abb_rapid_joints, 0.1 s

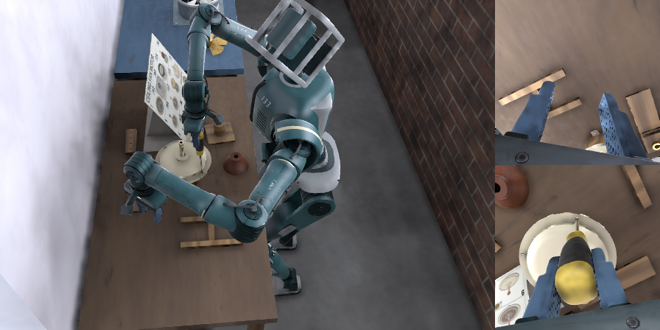R joints 121 0 -101 96 -59 77 105, 337 86 261, 0 1 -100, 27 96 1, 29. L joints 111 66 -96 92 -80 103 81, 455 391 281, 0 -1 -100, 81 -58 1, 46. Torso joints 350. Base. Camera 221 1126 1371, -3 -64 -76, -100 1 3
T_ROB_R: MoveAbsJ [121.4,0.3,-101.2,96.0,-58.8,76.9,104.7], vmax, fine, tool0;
T_ROB_R: g_MoveTo 28.6;
T_ROB_L: MoveAbsJ [111.4,65.9,-95.7,91.5,-80.4,103.2,81.0], vmax, fine, tool0;
T_ROB_L: g_MoveTo 45.7;
Set_torso [349.9];
Set_base [0.0,0.0,0.0];

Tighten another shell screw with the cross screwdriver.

T_ROB_R: MoveAbsJ [123.1,0.0,-102.0,96.3,-57.8,76.2,112.9], vmax, fine, tool0;
T_ROB_R: g_MoveTo 0.0;
Set_base [0.0,0.1,0.0];
